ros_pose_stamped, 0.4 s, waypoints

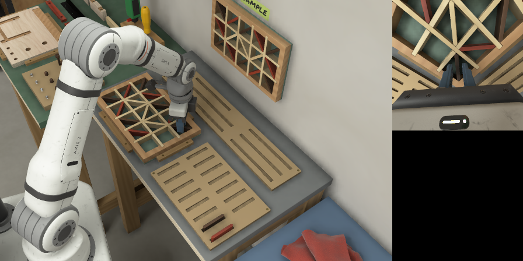R 469 286 23, 0 0 -100, 49 87 0, 20. Camera 195 -602 1049, 23 62 -75, 94 -34 0
pose: {position: {x: 0.4689, y: 0.2859, z: 0.0235}, orientation: {x: -0.255, y: -0.967, z: 0.001, w: 0.002}}
gripper: {position: 0.0199}

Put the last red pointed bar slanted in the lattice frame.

pose: {position: {x: 0.4677, y: 0.2492, z: 0.0524}, orientation: {x: -0.197, y: -0.980, z: 0.001, w: 0.001}}
